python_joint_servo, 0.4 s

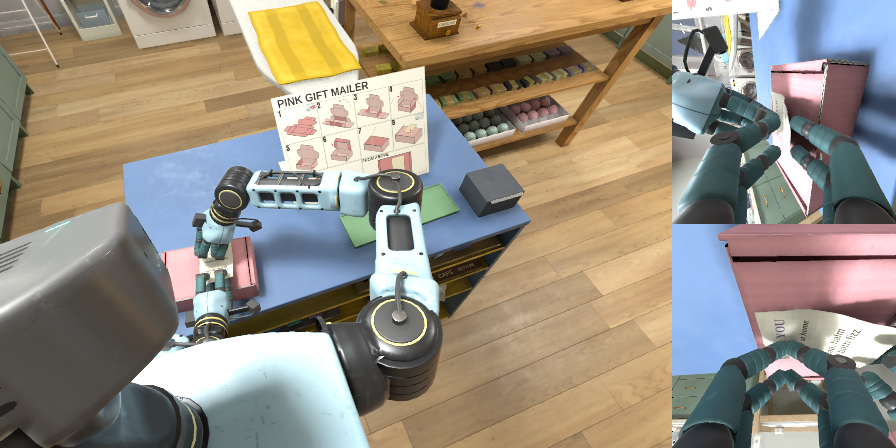R joints 74 32 -90 93 88 -55 -116, 482 5 888, 5 49 -87, -99 11 0, 0, tips 18 -2 129, 19 7 129, -19 6 130, -19 -4 130. L joints 60 19 -113 124 -12 -102 105, 391 -5 897, 89 -11 -44, -44 5 -90, 9, tips 18 14 131, 19 -11 131, -19 -11 130, -19 16 131. Torso joints 709. Base. Camera -13 -121 1627, 52 -21 -83, -34 -94 2
right.servo_j([1.286, 0.557, -1.572, 1.631, 1.542, -0.958, -2.023])
right.gripper.move(0.000)
right.move_thumb(0.018, -0.002, 0.129)
right.move_index(0.019, 0.007, 0.129)
right.move_middle(-0.019, 0.006, 0.130)
right.move_ring(-0.019, -0.004, 0.130)
left.servo_j([1.053, 0.328, -1.967, 2.166, -0.218, -1.777, 1.838])
left.gripper.move(0.009)
left.move_thumb(0.018, 0.014, 0.131)
left.move_index(0.019, -0.011, 0.131)
left.move_middle(-0.019, -0.011, 0.130)
left.move_ring(-0.019, 0.016, 0.131)
torso.move(0.709)
base.move(0.000, 0.000, 0.000)

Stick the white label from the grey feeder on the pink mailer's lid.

right.servo_j([1.274, 0.554, -1.577, 1.618, 1.538, -0.945, -2.034])
right.move_thumb(0.019, 0.015, 0.119)
right.move_index(0.019, -0.022, 0.112)
right.move_middle(-0.019, -0.021, 0.111)
right.move_ring(-0.019, 0.023, 0.112)
left.servo_j([0.659, 0.426, -1.661, 2.166, -0.502, -1.655, 1.512])
left.gripper.move(0.028)
left.move_thumb(0.018, 0.022, 0.131)
left.move_index(0.019, -0.022, 0.131)
left.move_middle(-0.019, -0.022, 0.131)
left.move_ring(-0.019, 0.026, 0.130)
